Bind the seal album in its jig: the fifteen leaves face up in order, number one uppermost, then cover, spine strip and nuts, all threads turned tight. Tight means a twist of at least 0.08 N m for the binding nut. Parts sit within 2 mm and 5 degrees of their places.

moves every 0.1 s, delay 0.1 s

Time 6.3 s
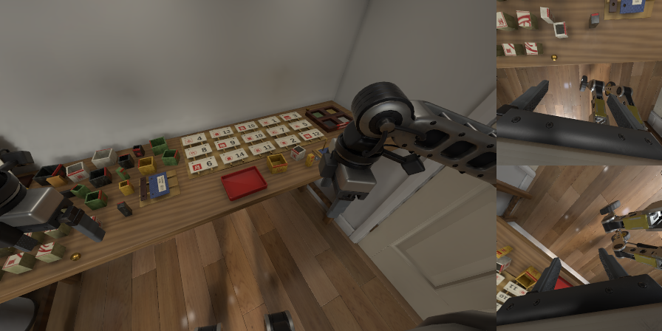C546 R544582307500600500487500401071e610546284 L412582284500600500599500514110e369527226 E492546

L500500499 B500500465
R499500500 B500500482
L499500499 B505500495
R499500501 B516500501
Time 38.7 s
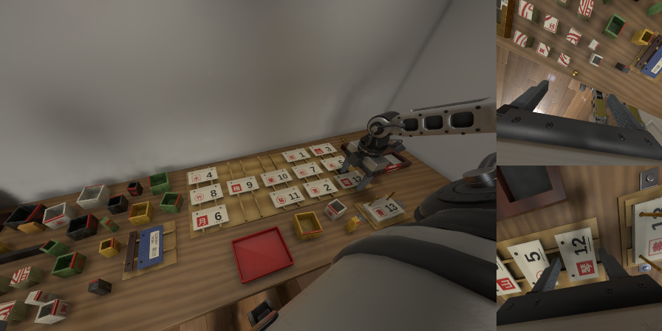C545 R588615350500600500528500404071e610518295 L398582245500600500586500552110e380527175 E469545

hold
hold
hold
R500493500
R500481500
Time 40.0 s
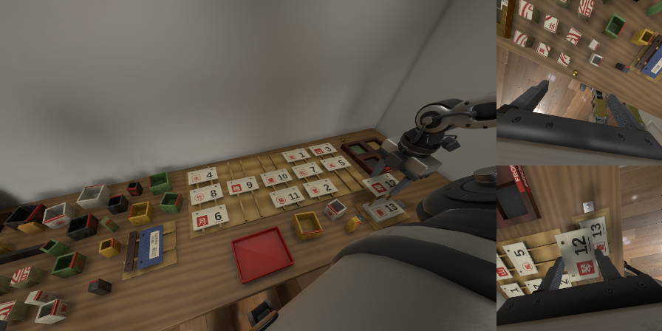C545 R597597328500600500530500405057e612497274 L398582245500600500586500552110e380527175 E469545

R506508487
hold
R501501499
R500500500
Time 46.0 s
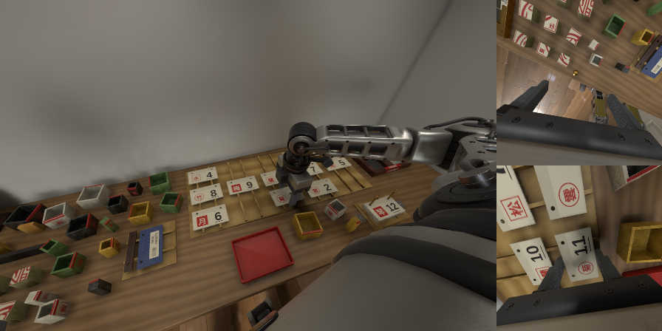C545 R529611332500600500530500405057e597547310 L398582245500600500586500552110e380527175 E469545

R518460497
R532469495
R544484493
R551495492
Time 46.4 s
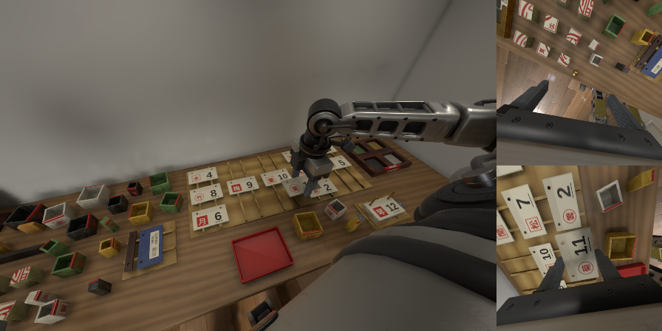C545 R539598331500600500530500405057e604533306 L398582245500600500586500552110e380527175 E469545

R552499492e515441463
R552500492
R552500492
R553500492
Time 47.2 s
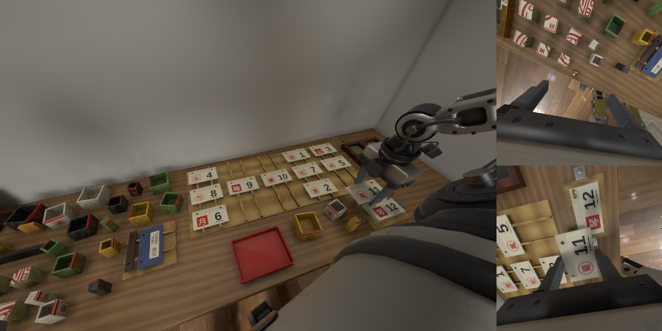C545 R584597324500600500531500405057e610495278 L398582245500600500586500552110e380527175 E469545

R542503493
R529506496
R517508498
R507506499
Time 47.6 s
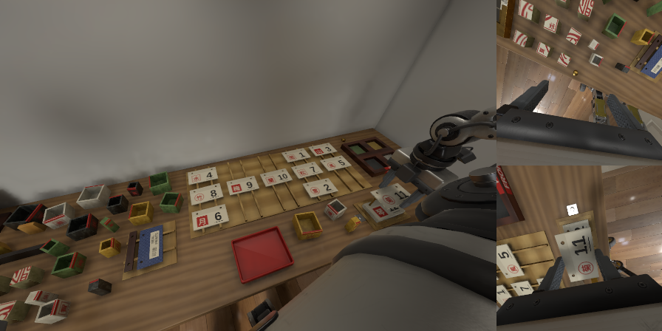C545 R599599321500600500531500405057e610493272 L398582245500600500586500552110e380527175 E469545

hold
hold
R500501499
R500503499
R500505500
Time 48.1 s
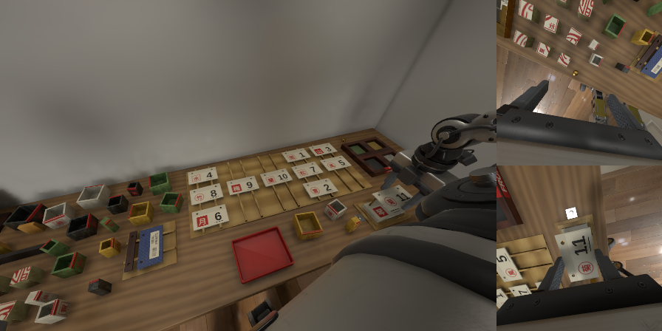C545 R600600321500600500531500405057e611494272 L398582245500600500586500552110e380527175 E469545

R500506500
R500505500
R500502500
hold
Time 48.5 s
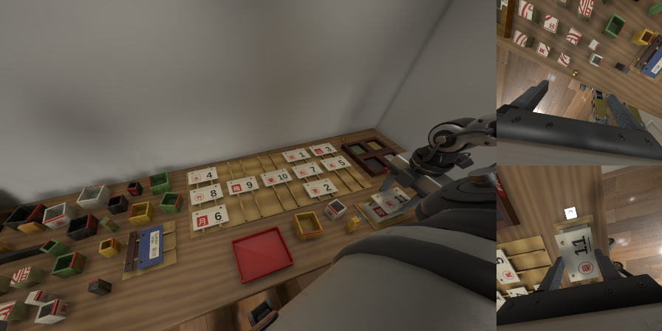C545 R600603321500600500531500405057e611495273 L398582245500600500586500552110e380527175 E469545

hold
R500511500e503508503
R500521500
R500523500
R500518500
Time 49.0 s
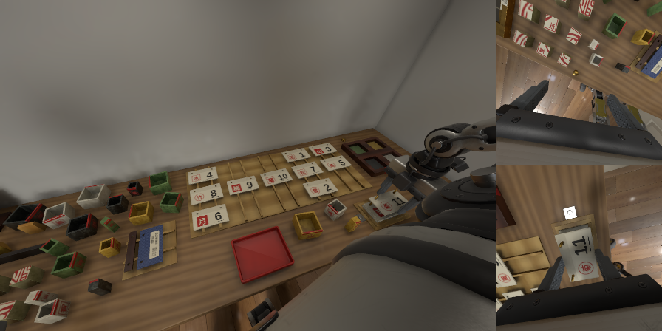C545 R600607321500600500531500405057e612497275 L398582245500600500586500551110e380527175 E469545

R500511500
R500505500500500500514
hold
hold
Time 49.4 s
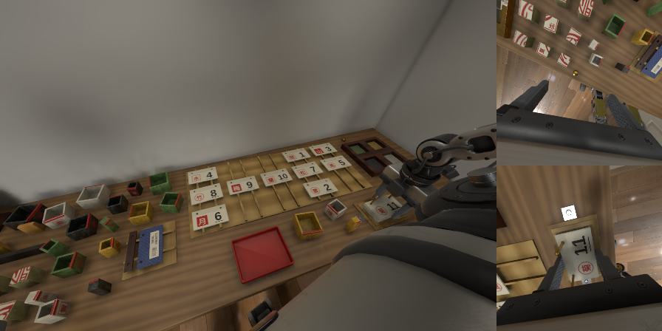C545 R600612321500600500531500405065e612500278 L398582245500600500586500552110e380527175 E469545

hold
R500498500
R500488500
R499476501
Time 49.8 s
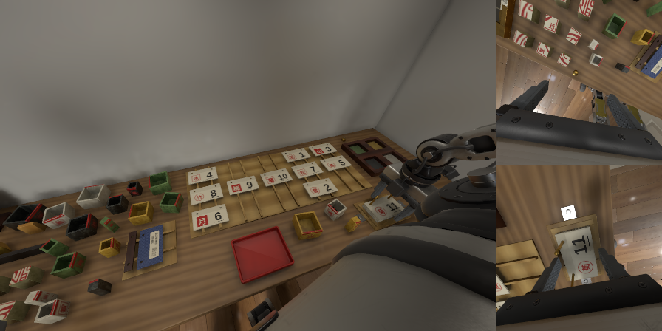C545 R600611321500600499531499405071e612500278 L398582245500600500586500552110e380527175 E469545

R490467504
R479465508
R465477514
R454491519
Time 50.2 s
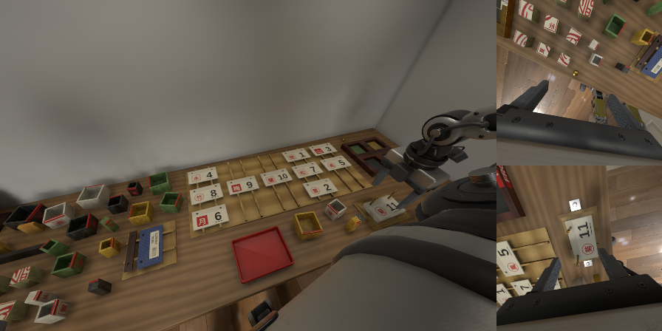C545 R594598324500600500531500405071e611494273 L398582245500600500586500552110e380527175 E469545

R449499521
R449501521
R449501520e502534531
R448500521
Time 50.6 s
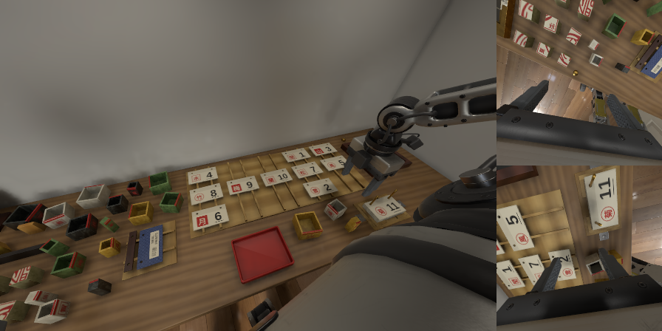C545 R573597332501600499531499405071e610500284 L398582245500600500586500551110e380527175 E469545

R448500522501501501500
R449501521
R450500521
R449500521
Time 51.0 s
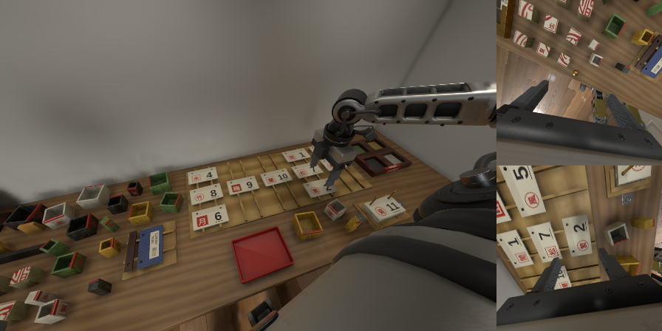C545 R551597341500600500530500405071e609520299 L398582245500600500586500551110e380527175 E469545

R449502520
R450506519500500500500
R457514517
R466522513
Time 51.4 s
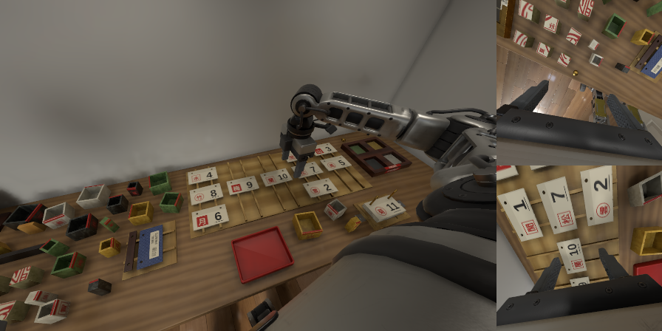C545 R530599350500600500530500405071e595545313 L398582245500600500586500552110e380527175 E469545

R481523507
R493519502
R500511500
hold
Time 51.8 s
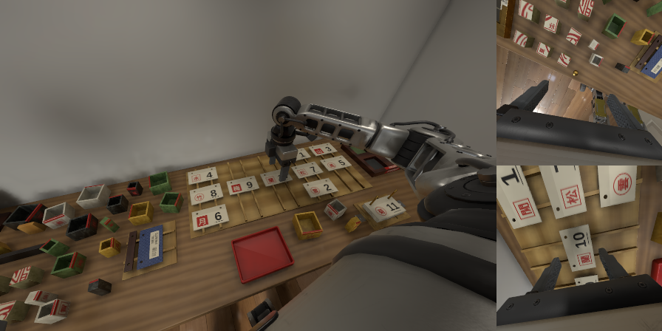C545 R523607353500600500530500405071e586554317 L398582245500600500586500552110e380527175 E469545

hold
hold
R500509499
R500518499
R500518500
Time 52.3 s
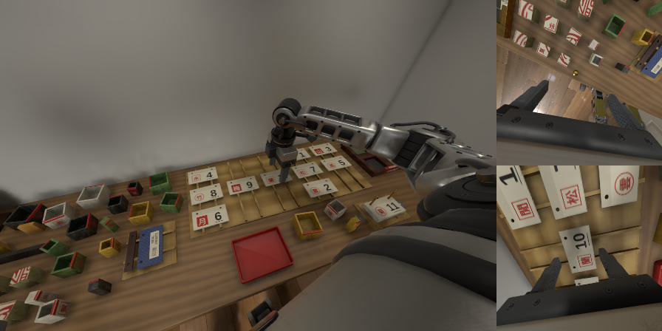C545 R523609353500600500530500405071e586554316 L398582245500600500586500552110e380527175 E469545

R499512500
hold
R500502500
hold
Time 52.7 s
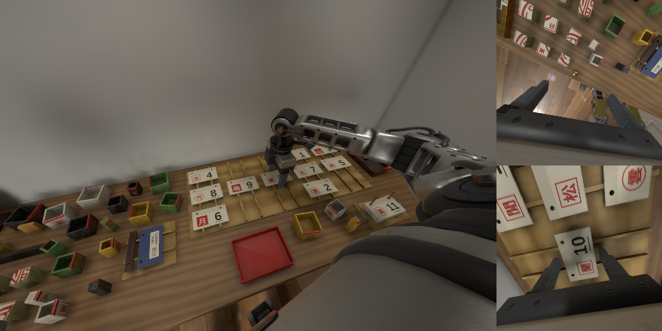C545 R523614352500600500530500405071e585556316 L398582245500600500586500552110e380527175 E469545

R500500500500501500483
hold
hold
hold
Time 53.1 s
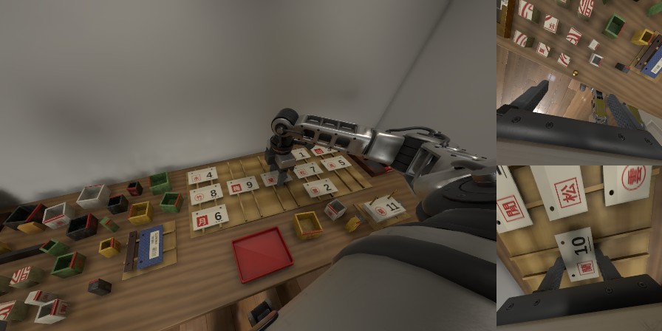C545 R523615353500600500530500404057e585556316 L398582245500600500586500552110e380527175 E469545

R500494500
R500484500
R504471499
R512461495
R524463491
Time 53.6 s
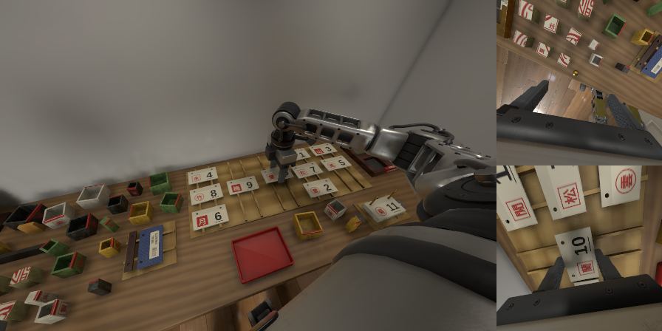C545 R524608352500600500530500404057e586554316 L398582245500600500586500552110e381527175 E469545

R537477485
R546490481
R549497480500499500500
R549500480
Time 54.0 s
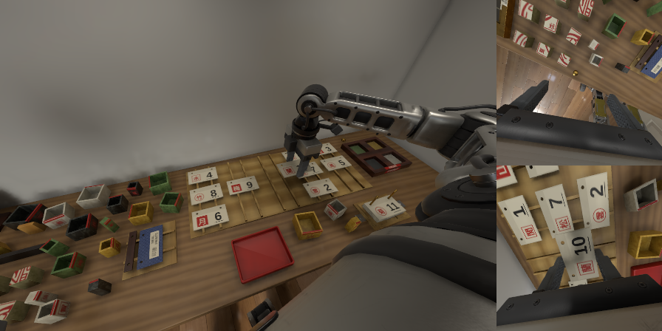C545 R538597347500600500530500404057e600540309 L398582245500600500586500552110e380527175 E469545

R549500481
R549499481e513443467
R549499480e507451467
R549500480
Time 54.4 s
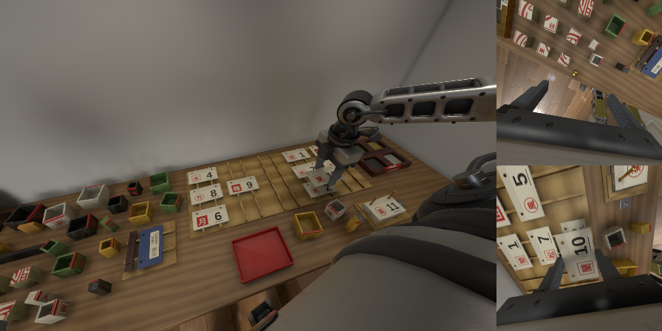C545 R559597338500600500531500405057e610514295 L398582245500600500586500552110e381527175 E469545

R550500480499499499500
R549500481
R549500481
R547501481500500500500
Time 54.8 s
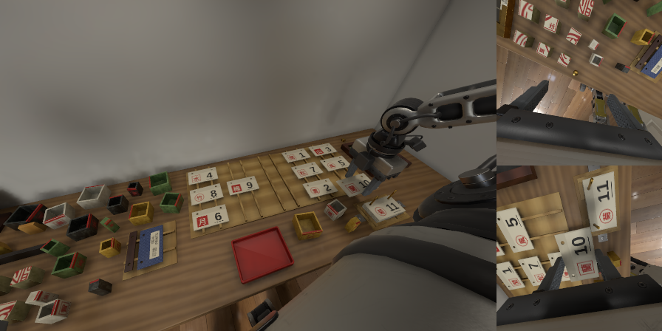C545 R580598330500600500531500405057e610498282 L398583245500600500586500552110e380527175 E469545

R543502483
R534504487
R521507492
R511507495
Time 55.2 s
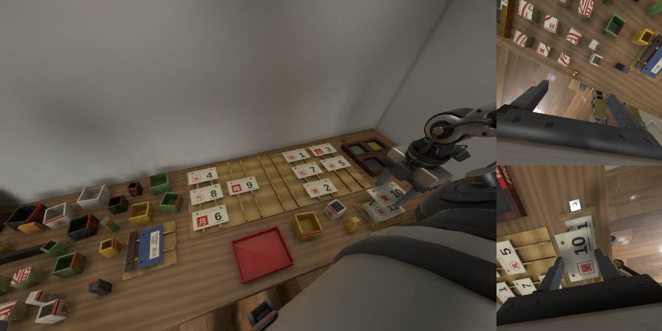C545 R598598322500600500531500405057e610492273 L398583245500600500586500551110e380527175 E469545

R504504498
hold
hold
R500501500
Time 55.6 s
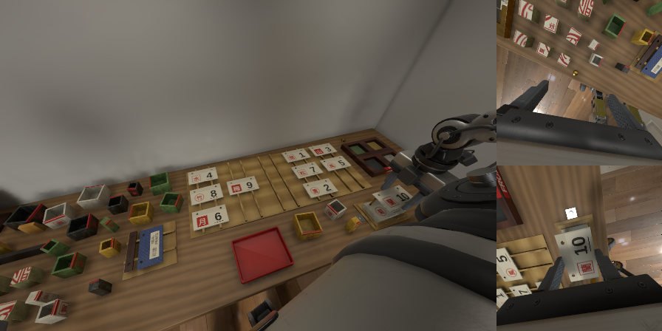C545 R600600321500600500531500405057e610493272 L398583245500600500586500552110e380527175 E469545

R500502500
R500505500
R499507500
hold
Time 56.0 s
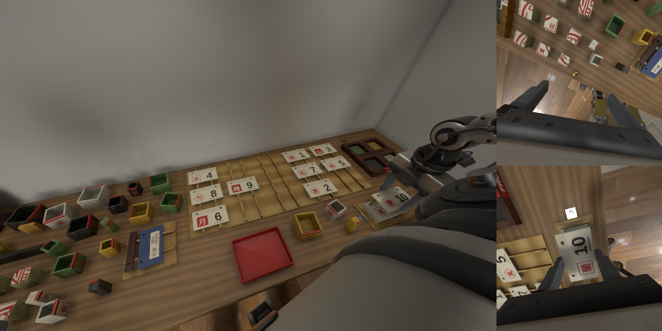C545 R600602321500600500531500405057e610493273 L398583245500600500586500552110e380527175 E469545

hold
hold
R500510500
R501520500
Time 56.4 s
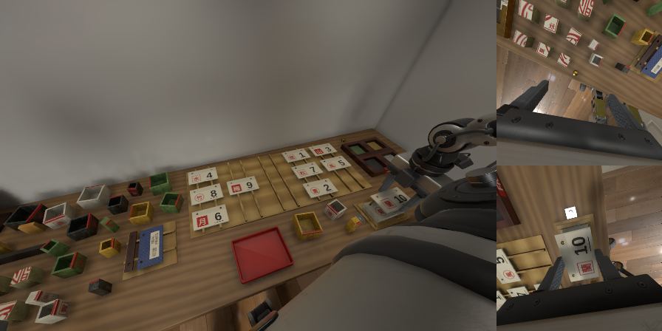C545 R600603321500600500531500405057e610494274 L398583245500600500586500552110e381527175 E469545

R501522500
R500517500
R499510500
R500505500500500500514
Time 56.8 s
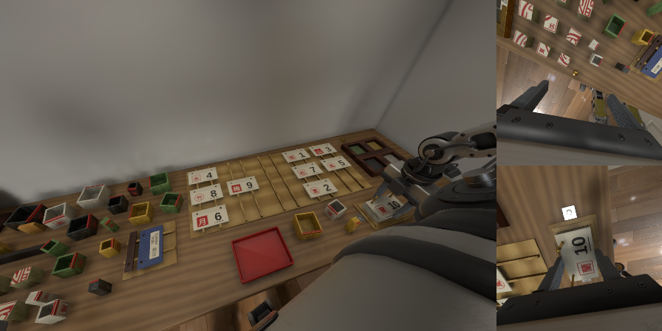C545 R600611321500600500531500405057e611498279 L398583245500600500586500552110e380527175 E469545

hold
hold
hold
R500498500
R500488500
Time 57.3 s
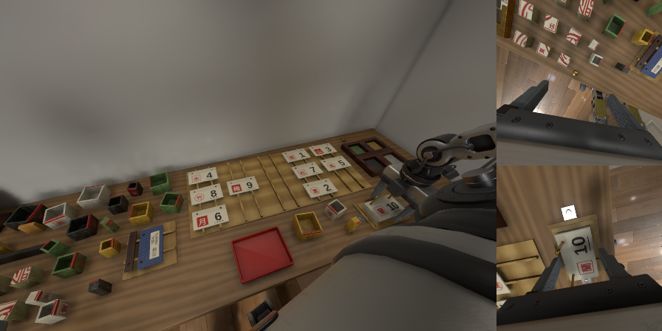C545 R600612321500600500531500405071e611499280 L398583245500600500586500552110e380527175 E469545

R498476500
R488468503e497486483
R475467506e497489487
R460478508
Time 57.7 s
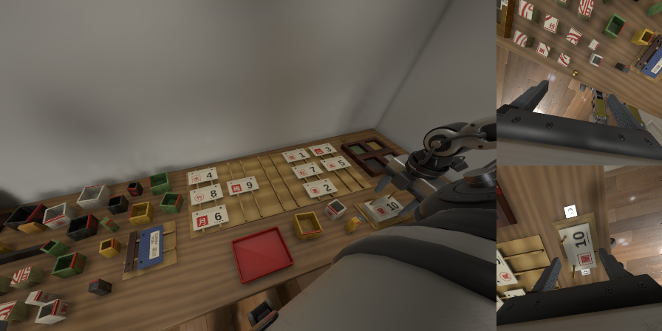C545 R598603322500600500531500405071e610494275 L398582245500600500586500552110e380527175 E469545

R450492510
R446500512500501500500
R446501512
R446500511
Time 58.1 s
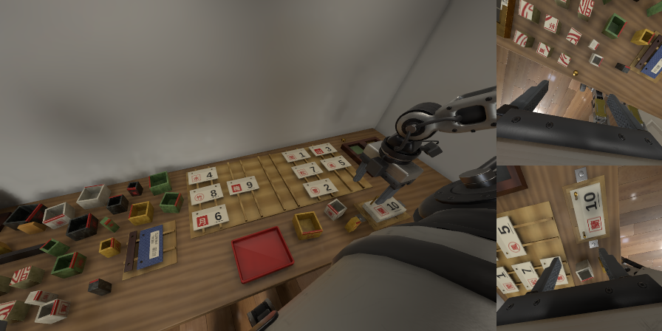C545 R579597326500600500531500405071e610495280 L398582245500600500586500552110e380527175 E469545

R446500511
R445501512
R445501512500501501500
R446500512
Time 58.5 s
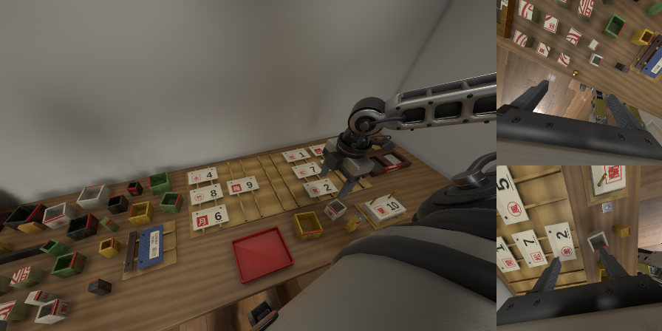C545 R556597331501600500531500405071e609511294 L398582245500600500586500551110e380527175 E469545

R446500511500501500500
R446500511e464571534
R445501511500501500500
R445500511
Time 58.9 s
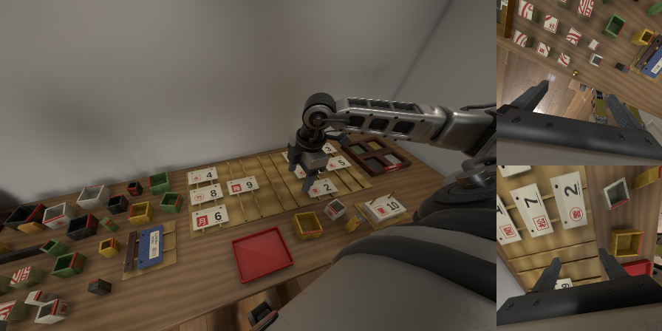C545 R533597336500600500529500404071e600541309 L398582245500600500586500552110e380527175 E469545

R445501511
R445502511e447521524
R447505510e450510521
R454513509e458509514
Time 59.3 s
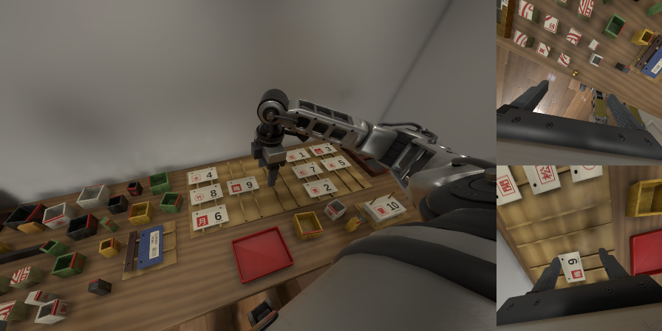C545 R509598341500600499528499404071e577557321 L398582245500600500586500552110e380527175 E469545

R464522507
R480523504
R494519501
R500512500
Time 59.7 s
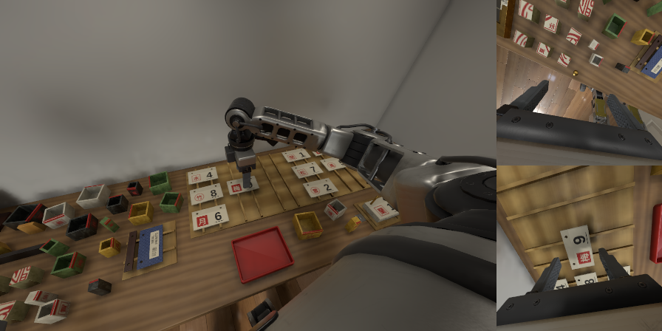C545 R494605344501600499528499404071e563561325 L398582245500600500586500551110e381527175 E469545

hold
hold
hold
R500509500500501500500
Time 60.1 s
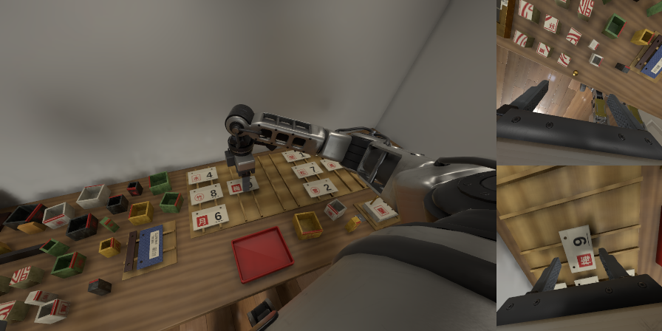C545 R494608344500600500528500404071e563562324 L398582245500600500586500552110e380527175 E469545

R500518500
R500518499
R500512500
R500506500
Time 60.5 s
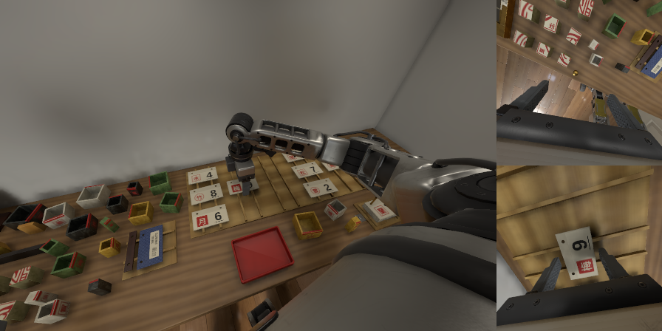C545 R494614344500600500528500404071e563563323 L398582245500600500586500552110e380527175 E469545

hold
hold
R500500500500500500483
hold
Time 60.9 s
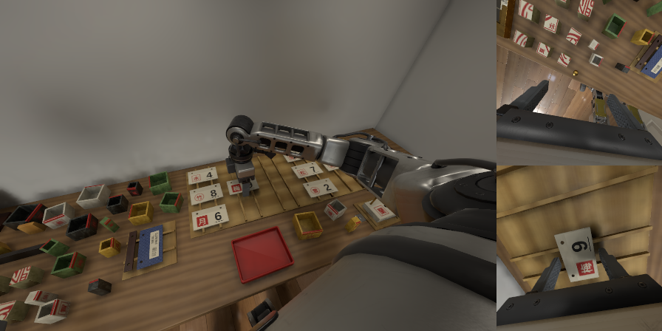C545 R494615344500600500528500404071e563564323 L398582245500600500586500552110e380527175 E469545

hold
hold
R500498500
R500488500
R502476500
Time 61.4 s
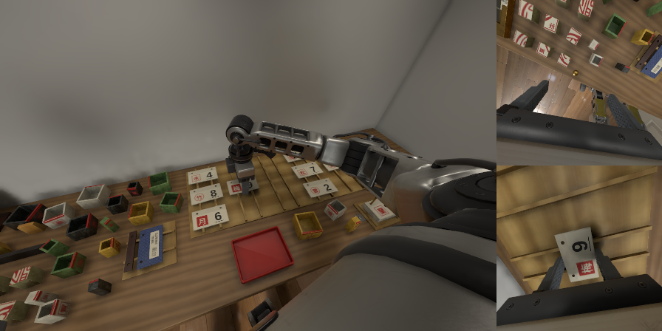C545 R494614344500600500528499404057e563564323 L398582245500600500586500552110e380527175 E469545

R509464498
R519460496
R534470494
R546485491
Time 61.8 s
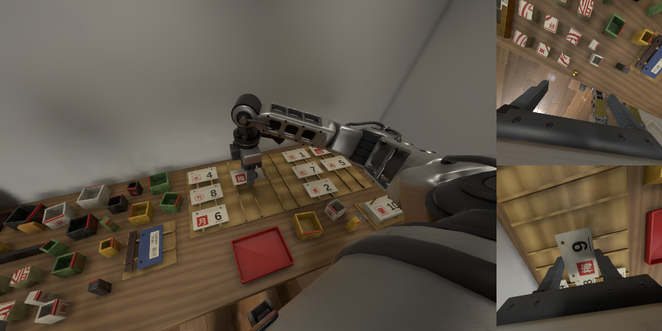C545 R500599343500600500528500404057e567559324 L398582245500600500586500552110e381527175 E469545

R552496489
R552499489500499500500
R553500489
R553500489
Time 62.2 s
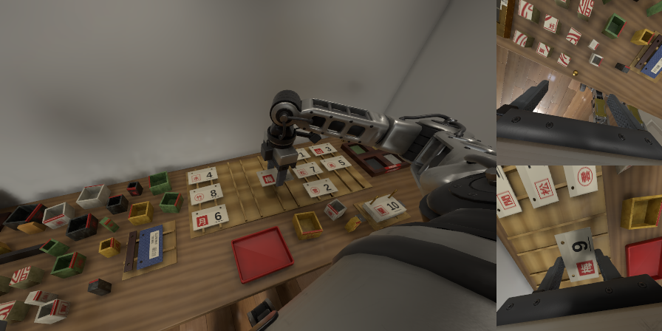C545 R521597338500600500528500404057e587550317 L398582245500600500586500552110e380527175 E469545

R553500489
R552500489500499500500
R553500489
R553500489
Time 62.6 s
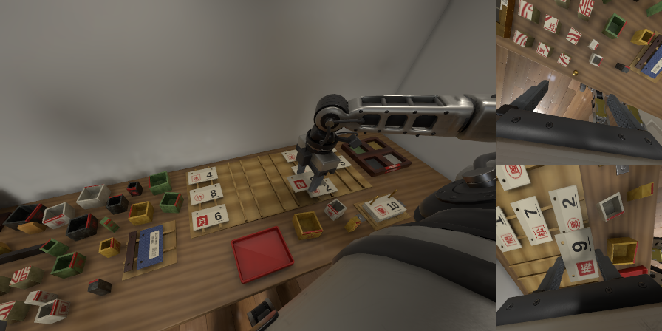C545 R544597333500600500529501404057e606529304 L398582245500600500586500552110e380527175 E469545

R553499489
R553499489500499500500
R554500489
R554500490
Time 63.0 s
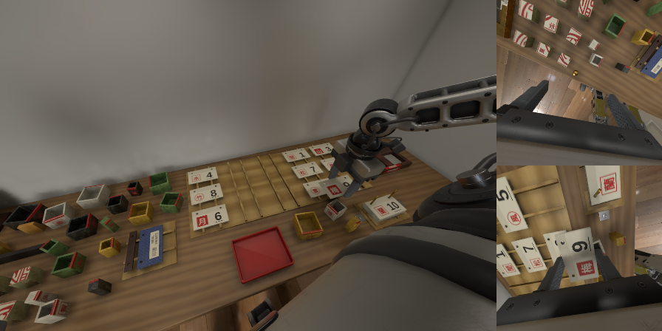C545 R567597328499600500530501405057e610504288 L398582245500600500586500552110e380527175 E469545

R553500490
R552500490499499499500
R548501489
R542503491
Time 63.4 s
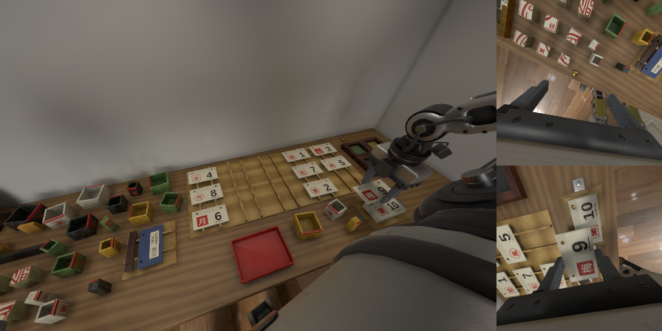C545 R589597324500600500531500405057e609493276 L398582245500600500586500552110e380527175 E469545

R530506494
R518508496
R508506498
hold
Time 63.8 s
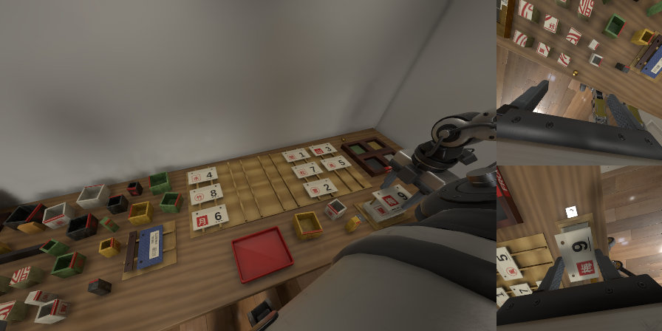C545 R600600321500600500531500405057e610493272 L398582245500600500586500552110e380527175 E469545

hold
hold
R499501500
R499503500500499500500
R500505500
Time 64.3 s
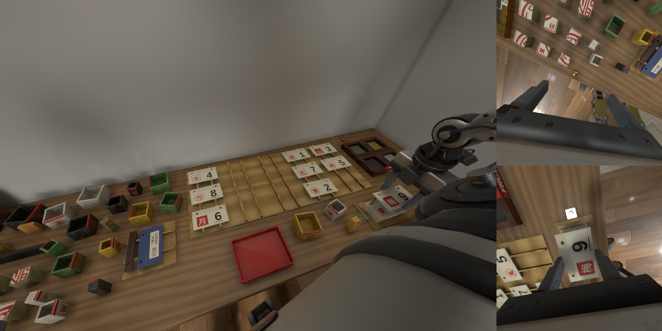C545 R600600321500600500531500405057e610493273 L398582245500600500586500552110e380527175 E469545

R500506500
R500504500
R500502500
hold
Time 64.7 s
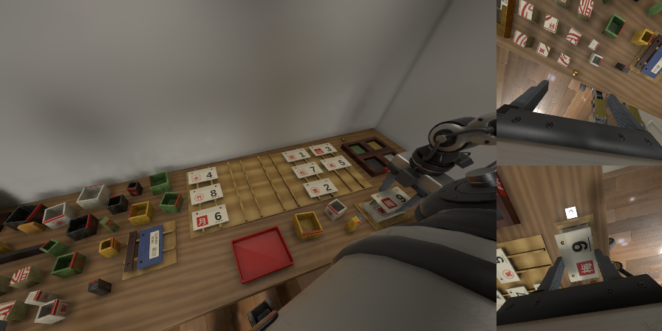C545 R600602321500600500532500405057e610494274 L398582245500600500586500552110e380527175 E469545

hold
R500509500e503507503
R500518500
R500519500
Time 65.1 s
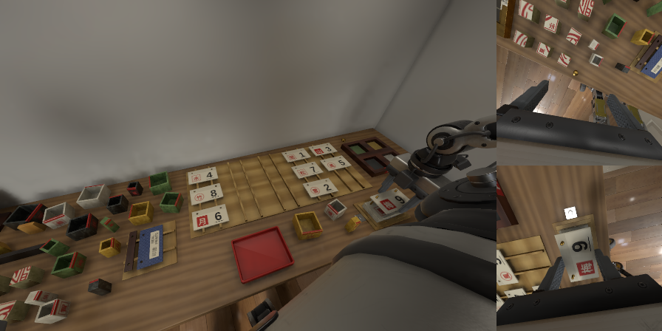C545 R600605321500600500532500405057e611495274 L398582245500600500586500552110e381527175 E469545

R500515500
R500509500
R500505500500500500514
hold
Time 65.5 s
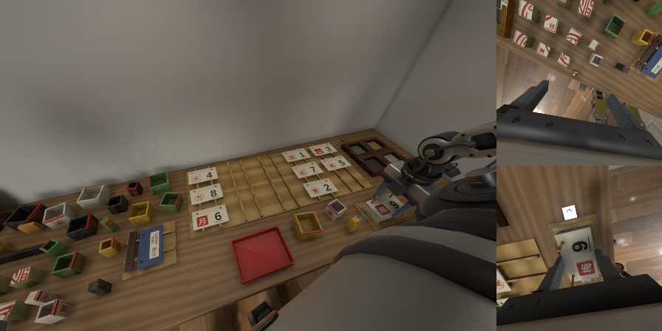C545 R600611321500600500532500405060e612499278 L398582245500600500586500552110e380527175 E469545

hold
hold
R500498500
R500487500
R498475500
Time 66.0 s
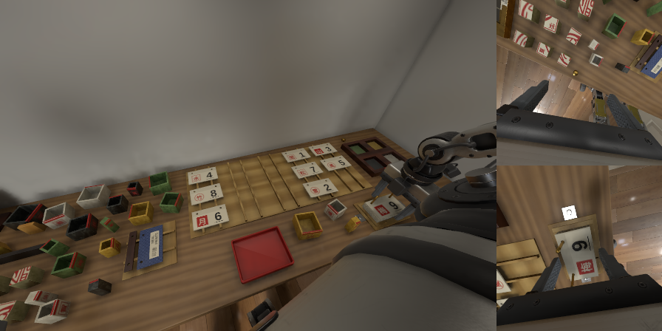C545 R600610321500600499532499405071e612499278 L398582245500600500586500552110e380527175 E469545

R485469501
R470470503
R457481505
R448493506
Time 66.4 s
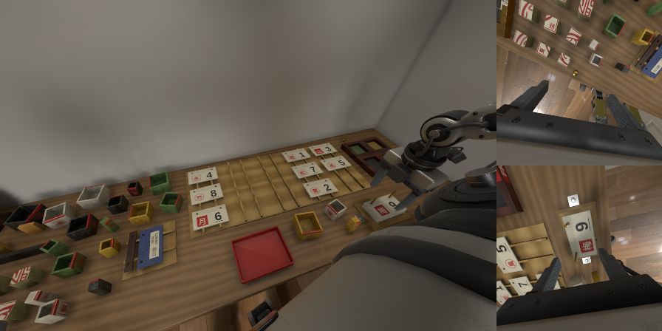C545 R592598322500600500532500405071e610493274 L398582245500600500586500552110e380527175 E469545

R444500506
R444501505e503523527
R443501505
R443500506
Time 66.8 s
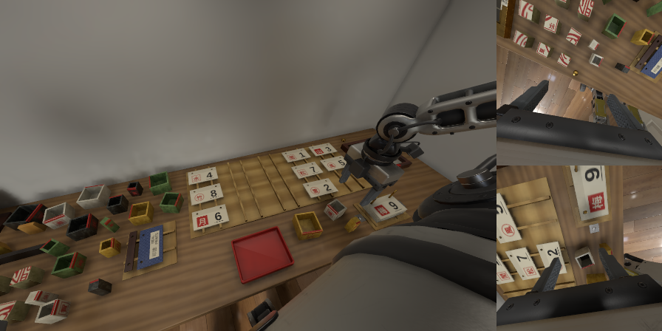C545 R568597324501600499532499405071e610498283 L398583245500600500586500551110e380527175 E469545

R444500506
R444500506
R444501506
R444501506
